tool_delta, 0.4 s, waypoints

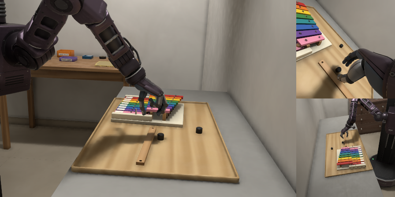R 22 308 936, 0 100 2, 100 0 9, 33, tips 13 17 105, 20 62 106, 5 62 105, -8 34 55, -18 33 50. Base. Camera 401, 1 27 96, 100 -4 0

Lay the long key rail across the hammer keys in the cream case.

R439484545500498527500t500500500i500501500l500500500 B500500500
